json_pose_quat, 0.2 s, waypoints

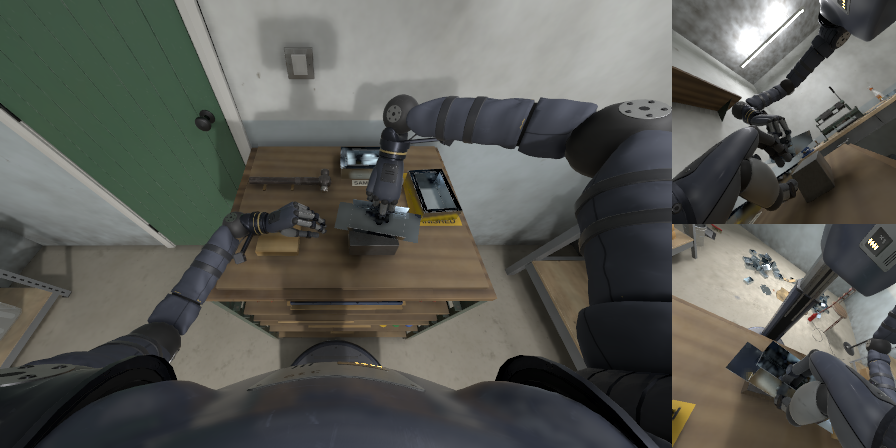R 487 -132 151, 13 -6 -99, -96 25 -14, 0, tips 15 41 123, 23 52 124, 6 53 123, -10 43 56, -22 42 51. L 446 50 98, 0 -86 -51, 0 51 -86, 24, tips 15 -27 124, 23 -67 125, 7 -67 126, -10 -40 66, -21 -39 59. Base. Head 0 56. Camera 121 1 615, 56 0 -83, 0 -100 0
{"right": {"position": [0.487, -0.132, 0.151], "rotation": [0.033, -0.609, 0.790, -0.061], "gripper": 0.000, "thumb": [0.015, 0.041, 0.123], "index": [0.023, 0.052, 0.124], "middle": [0.006, 0.053, 0.123], "ring": [-0.010, 0.043, 0.056], "little": [-0.022, 0.042, 0.051]}, "left": {"position": [0.446, 0.050, 0.098], "rotation": [0.001, -0.001, 0.868, -0.497], "gripper": 0.024, "thumb": [0.015, -0.027, 0.124], "index": [0.023, -0.067, 0.125], "middle": [0.007, -0.067, 0.126], "ring": [-0.010, -0.040, 0.066], "little": [-0.021, -0.039, 0.059]}, "base": [0.000, 0.000, 0.000], "head": [0.001, 0.977]}

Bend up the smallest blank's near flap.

{"right": {"position": [0.490, -0.124, 0.132], "rotation": [0.041, -0.675, 0.734, -0.061], "thumb": [0.020, 0.073, 0.105], "index": [0.019, 0.032, 0.113], "middle": [0.005, 0.037, 0.113], "little": [-0.021, 0.041, 0.052]}, "left": {"position": [0.446, 0.044, 0.091], "index": [0.024, -0.067, 0.126], "middle": [0.007, -0.067, 0.125], "little": [-0.022, -0.039, 0.059]}, "head": [0.003, 0.976]}
